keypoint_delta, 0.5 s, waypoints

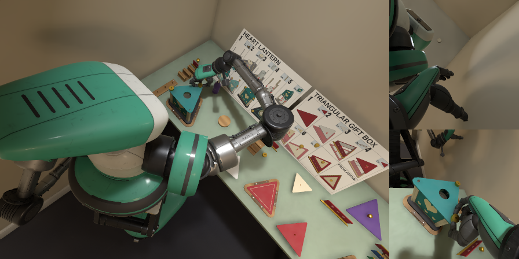R 109 814 571, -1 100 1, -100 -1 7, 7, tips 16 32 107, 20 63 108, 7 44 71, -10 40 64, -21 40 58. L -416 705 424, -52 -54 66, -60 78 17, 96, tips 15 12 123, 21 -106 124, 4 -106 125, -13 -107 122, -28 -104 102. Base. Camera 945, 9 92 39, 99 -10 0

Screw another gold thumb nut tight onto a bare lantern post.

R499500500506501499495501499t502496499i498504500m500500500r500500501l500500500 L500500500t500500500m500500500 B500500500
